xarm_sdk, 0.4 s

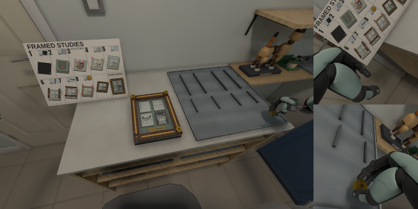R 352 -621 83, 0 0 -100, 90 -44 0, 16, tips 13 25 104, 20 53 106, 4 54 105. L 436 442 177, 0 0 -100, -97 25 0, 11, tips 13 -23 104, 13 -56 105, 6 -36 62. Base. Head -12 42. Camera 139 -17 512, 63 -15 -76, -20 -98 3
right.set_servo_cartesian([352.5, -620.5, 83.1, 179.9, 0.2, 63.9])
right.set_gripper_position(171)
right.move_thumb(12.8, 24.8, 104.4)
right.move_index(20.1, 53.5, 105.7)
right.move_middle(4.4, 53.7, 105.1)
left.set_servo_cartesian([435.8, 441.8, 177.4, -179.8, -0.1, -104.4])
left.set_gripper_position(111)
left.move_thumb(12.6, -23.0, 104.3)
left.move_index(12.6, -55.9, 105.0)
left.move_middle(5.7, -36.4, 62.1)
base.move(0.0, 0.0, 0.0)
head.move(-11.5, 42.5)

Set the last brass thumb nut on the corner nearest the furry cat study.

right.set_servo_cartesian([354.8, -541.4, 91.5, 180.0, 0.2, 86.3])
right.set_gripper_position(11)
right.move_thumb(15.2, 43.6, 98.0)
right.move_index(18.1, 42.8, 102.5)
right.move_middle(4.6, 45.0, 101.2)
left.set_servo_cartesian([435.9, 441.6, 177.4, -179.8, -0.2, -104.4])
left.set_gripper_position(108)
left.move_thumb(12.7, -23.3, 103.9)
left.move_middle(5.7, -36.4, 62.2)
